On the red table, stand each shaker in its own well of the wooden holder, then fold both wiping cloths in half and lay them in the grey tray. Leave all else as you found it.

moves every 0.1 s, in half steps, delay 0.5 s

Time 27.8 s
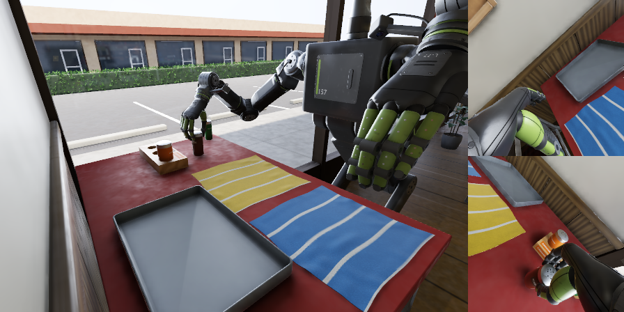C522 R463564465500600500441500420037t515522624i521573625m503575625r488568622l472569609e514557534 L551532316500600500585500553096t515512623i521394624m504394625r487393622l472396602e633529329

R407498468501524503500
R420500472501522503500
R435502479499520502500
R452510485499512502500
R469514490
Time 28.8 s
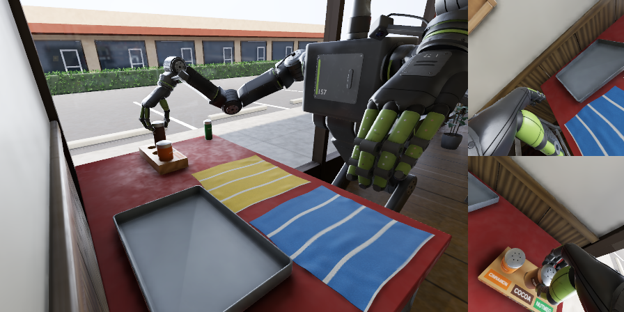C522 R429554453502600501420502440037t515522624i521572625m504574625r488567622l472569609e496544510 L551532316500600500585500553096t515512623i521394624m504394625r487393622l472396602e633529329

R502500501
R502504501502500501500
R503506499
R501508498502500501500
R501508498504500500500
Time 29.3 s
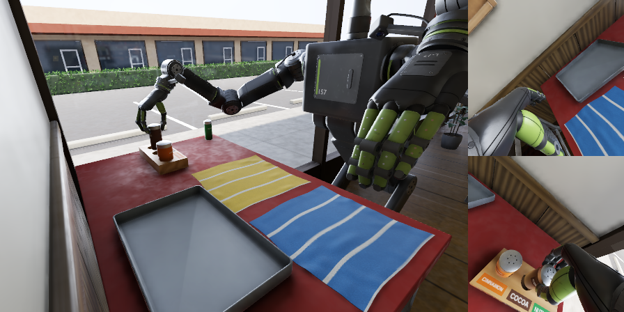C522 R427555453501600500420501440037t515522624i521572625m504574625r488567622l472569609e496544510 L551532316500600500585500553096t515512623i521394624m504394625r487393622l472396602e633529329

R502508501
R502508501
R501508503
R502508501
R502508501
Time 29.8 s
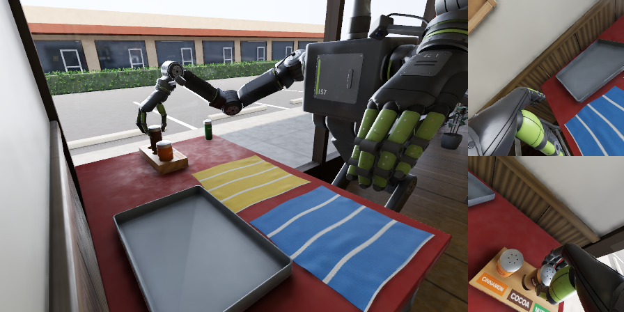C522 R427557452500600502420502440037t516521624i522572626m504574625r488567622l472569609e496544509 L551532316500600500585500553096t515512623i521394624m504394625r487393622l472396602e633529329

R502508501
R502510501
R502510501
R502508501
R501508503
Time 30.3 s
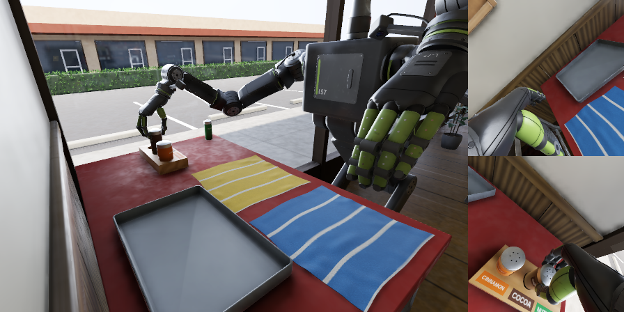C522 R427560452500600503420502440037t516521624i522572626m504574625r488567622l472569609e497546509 L551532316500600500585500553096t515512623i521394624m504394625r487393622l472396602e633529329

R501508503
R502508501
R502508501
R502510501
R502508501
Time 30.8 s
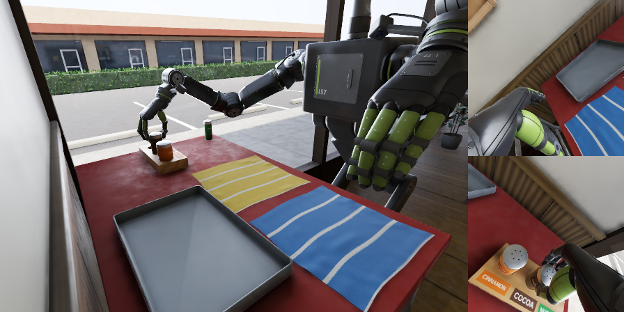C522 R427563452501600503420502440037t516521624i522572626m504574625r488567622l472569609e498547510 L551532316500600500585500553096t515512623i521394624m504394625r487393622l472396602e633529329

hold
hold
Rt500512498i499492498m500496499
Rt500502500i500499500m500499500
Rt500498500i500502500m500502500r500502500l500502500
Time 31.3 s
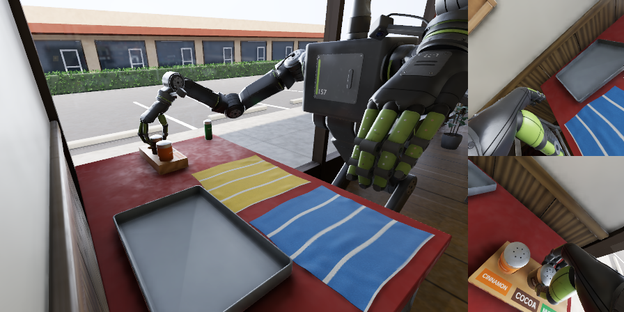C522 R427566452500600503420502440036t516521624i522572626m504574625r488567622l472569609e499548510 L551532316500600500585500553096t515512623i521394624m504394625r487393622l472396602e633529329

Rt501497500i500504500m500504500r500504500l500504500
Rt500493500i500509500m500508500r500512500l500512500
Rt500489500i500512500m500512500r500516500l501513500
Rt499492500i500508500m500506500l501513500
Ri500503499
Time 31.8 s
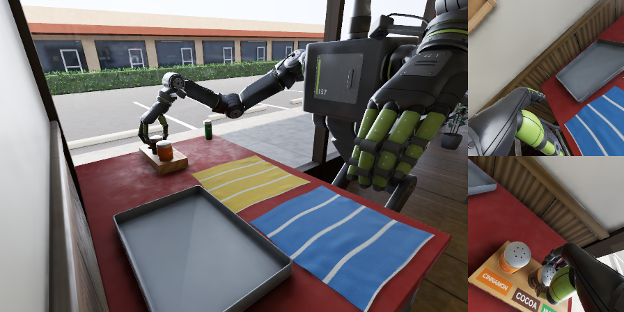C522 R427566452500600503420502440039t516520625i521573626m504575625r488567622l472569609e499548510 L551532316500600500585500553096t515512623i521394624m504394625r487393622l472396602e633529329

Rl500503500
Rm500499500
R501490503
R501470503
R503446504
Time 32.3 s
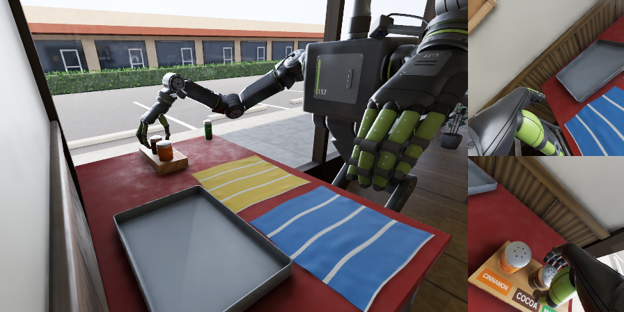C522 R427567452500600503420502440061t515509625i521585625m504585625r488584622l473587609e499549510 L551532316500600500585500553096t515512623i521394624m504394625r487393622l472396602e633529329

R506426510
R516424526
R534446554498498499500
R546470574498496499500
R551488583498496499500
R553496584
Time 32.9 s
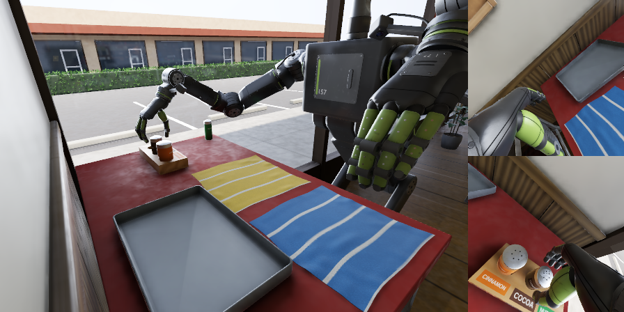C522 R428559452500600503420502440061t515509624i521585625m504584625r488585622l472587609e496544510 L551532316500600500585500553096t515512623i521394624m504394625r487393622l472396602e633529329

R553500582498498499500
R553500582498496499500
R553500582e549510568
R553498582501496498500e552510561
R553498582e555512556
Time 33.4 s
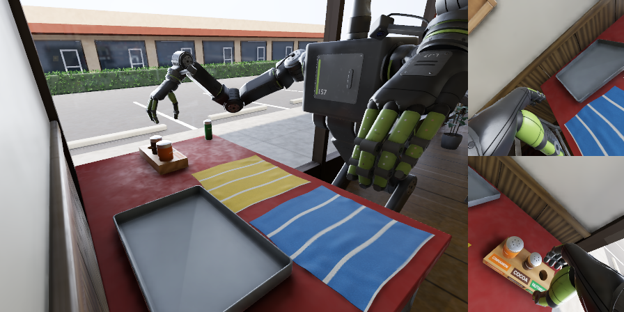C522 R438548469500600502421501439061t515509624i521585625m504584625r488585622l472587609e502545527 L551532317500600500585500553096t515512623i521394624m504394625r487393622l472396602e633529329

R553498584498498499500e557518543
R554500584499496497500e558520540
R553502579e558512540
R547508572501498498500e559510538
R538516559498498499500e555510529
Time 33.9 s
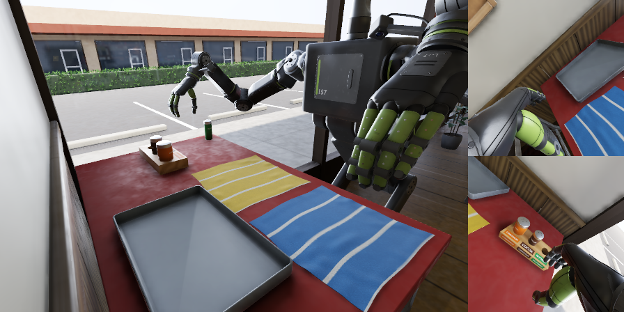C522 R452548491499600501423500437061t515509624i521585625m504584625r488585622l472587609e516548546 L551532317500600500585500553096t515512623i521394624m504394625r487393622l472396602e633529329

R524526536
R511528519
R504516506
R501504503
hold
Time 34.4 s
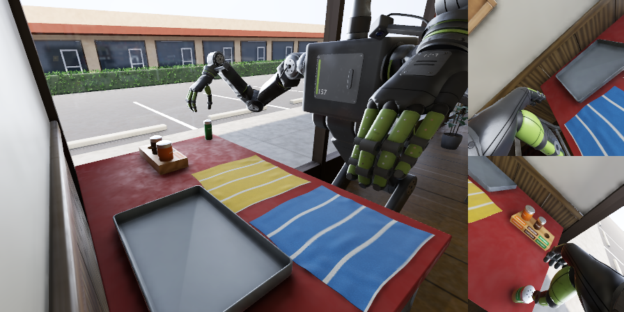C522 R466550512499600500424499435061t515509624i521585625m504584625r488585622l472587609e532553555 L551532317500600500585500553096t515512623i521394624m504394625r487393622l472396602e632529329

hold
R504516497503500499500t500505500i500494500m500495500r500495500l500495500
R503536495
R502546496t500505500m500495500r500495500l500496500
R503546499m500499500l500498500
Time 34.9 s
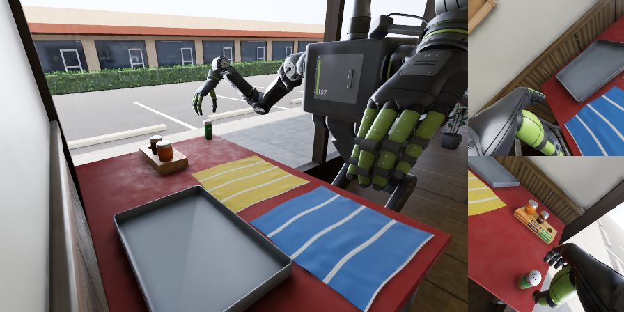C522 R468554516500600499424499435061t515509624i521585625m504584625r488585622l472587609e536555555 L551532317500600500585500553096t515512623i521394624m504394625r487393622l472396602e632529329

R503538499t500509499i499495500m500497499
R503528499t500502500i500498500m500499500
R502514501t500499500i500501500
R500502500502500501500i500502500
hold
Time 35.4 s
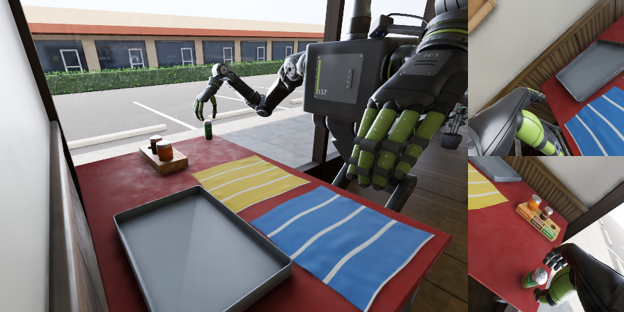C522 R469564516501600500424501435050t515514625i521579625m504579625r488579622l472581609e540560553 L551532317500600500585500553096t515512623i521394624m504394625r487393622l472396602e632529329

hold
hold
hold
R500498500
hold
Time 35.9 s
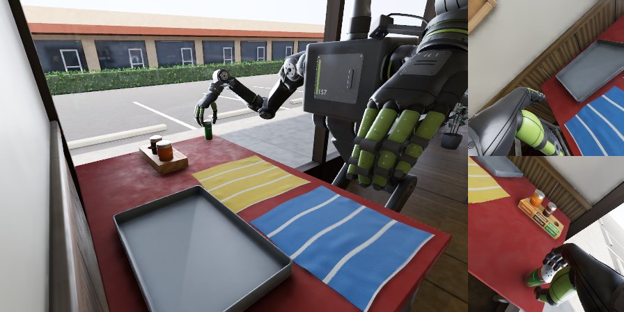C522 R468567515500600501424501435047t515516624i521578625m504578625r488579622l472581609e542561553 L551532317500600500585500553096t515512623i521394624m504394625r487393622l472396602e632529329

hold
Rt500505500i500495500m500495500r500495500l500496500
hold
Rt500505500i500496500m500495500r500495500l500496500
Rt500504500i500496500m500495500r500495500l500496500
Rt500504500i500496500m500495500r500495500l500496500
Rt500504500i500496500m500495500r500495500l500495500
Rt500501500i500496500m500494500r500495500l500495500
Rt500503499i500499500m500499499r500495500l500494500
Rt500511497i500496499m500498498
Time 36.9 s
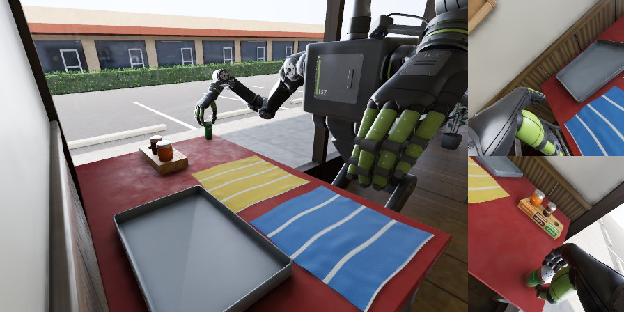C522 R468567515500600501424501435036t515521624i521572625m504572625r488572622l472576609e542561553 L551532317500600500585500553096t515512623i521394624m504394625r487393622l472396602e632529329

R500500500t501520495i500493498m500497498
Rt501520495i500491498m500494498
Ri499490497m500493498l500499500
R500494500m501492498
R500474500i499489498
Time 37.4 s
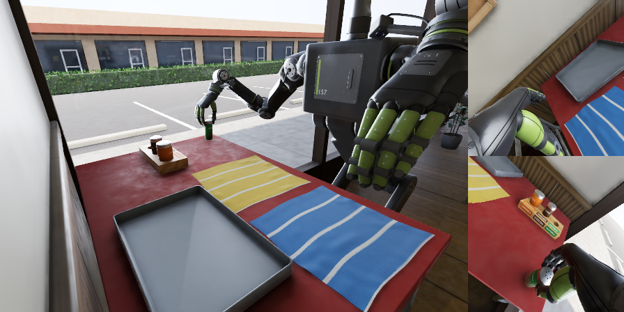C522 R468567515500600501424501435031t515523624i521569625m504569625r488565622l472567609e542561553 L551532317500600500585500553096t515512623i521394624m504394625r487393622l472396602e632529329

R499452497i500489498
R490432488
R476426477500498500500
R453450459500496500500
R435478442497492501500
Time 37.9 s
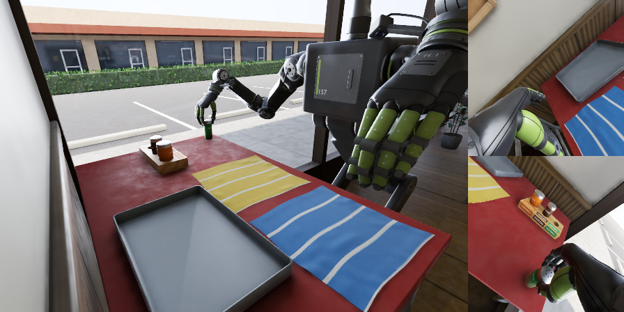C522 R468565515500600501424501435029t515526624i521570625m504569625r488564622l472566609e541560553 L551532317500600500585500553096t515512623i521394624m504394625r487393622l472396602e632529329

R428494434497492501500
R427498435499494502500
R427498435499494502500e436468462
R428498434497492501500e434490439
R427498431496492503500
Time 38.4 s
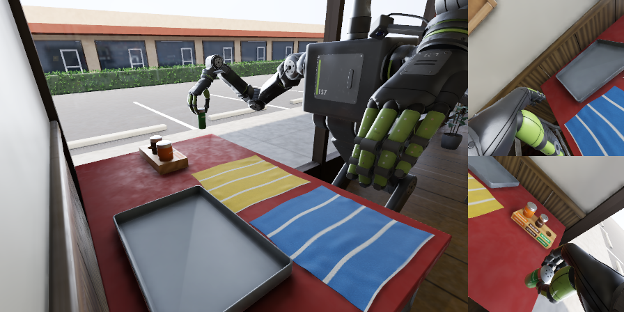C522 R459552506500600501427501432029t515526624i521569625m504569626r488564622l472566609e526547555 L551532317500600500585500553096t515512623i521394624m504394625r487393622l472396602e632529329

R427498431498492504500
R429498432499492502500
R431498433499492502500
R439500439498492504500
R448502448498492504500
